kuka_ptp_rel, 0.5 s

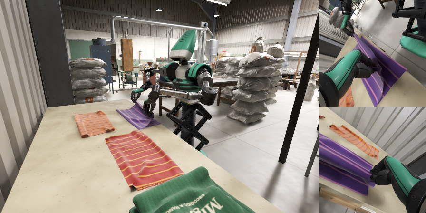R joints 95 73 -109 139 12 -61 92, 469 -176 897, 34 7 -94, 94 2 35, 0, tips 12 47 123, 22 49 125, 2 47 126, -12 47 122, -28 49 109. L joints 62 56 -54 97 105 -77 -75, 483 182 888, 14 -5 -99, 25 97 -2, 0, tips 10 -48 122, 21 -50 125, 4 -54 127, -12 -47 122, -27 -49 110. Torso joints 228. Base. Camera 945 1134 1268, -47 -83 -29, -87 49 1

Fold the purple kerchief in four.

R: PTP_REL {A1 8.79, A2 -0.75, A3 3.13, A4 -2.30, A5 13.80, A6 0.31, A7 -7.02}
L: PTP_REL {A1 6.15, A2 -2.67, A3 0.51, A4 -3.56, A5 0.48, A6 -2.86, A7 3.43}
L: GRIP(0.1)
